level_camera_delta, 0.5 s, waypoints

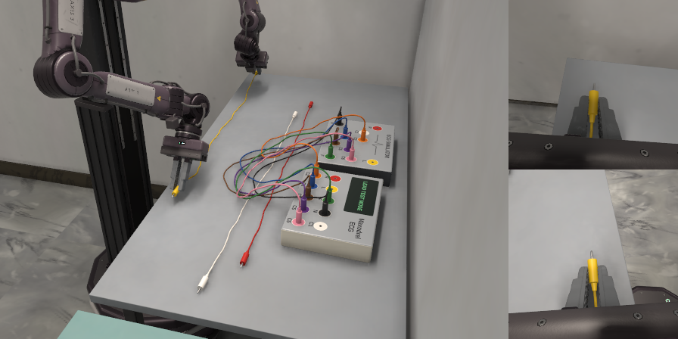R -196 713 1040, -18 77 -61, -95 2 31, 12. L 7 700 1792, 17 73 66, 97 -1 -24, 11. Base. Camera 751, 0 54 84, 100 0 0

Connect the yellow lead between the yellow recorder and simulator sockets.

R568422492522489452489 L558423342455481490489
